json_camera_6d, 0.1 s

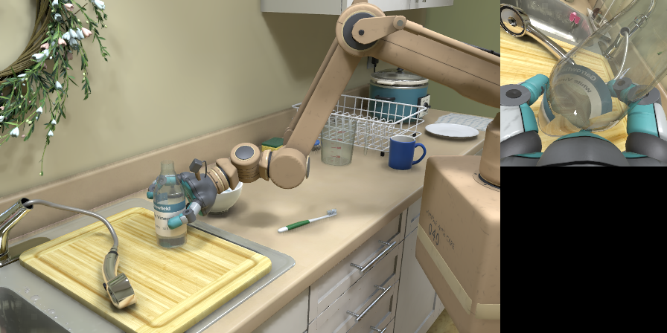R -186 98 1112, -82 49 -31, -49 -30 82, 85, tips 0 -60 119, 39 23 118, -46 27 120. Camera 565, 0 -94 -34
{"arm": {"position": [-0.186, 0.098, 1.112], "rotation": [-0.310, -0.819, -0.483, -0.486, -0.300, 0.821], "gripper": 0.085, "thumb": [0.000, -0.060, 0.119], "index": [0.039, 0.023, 0.118], "middle": [-0.046, 0.027, 0.120]}}

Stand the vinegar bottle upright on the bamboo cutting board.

{"arm": {"position": [-0.172, 0.090, 1.119], "rotation": [-0.310, -0.819, -0.482, -0.486, -0.300, 0.821], "gripper": 0.116, "thumb": [0.000, -0.073, 0.119], "index": [0.058, 0.033, 0.119], "middle": [-0.059, 0.034, 0.120]}}
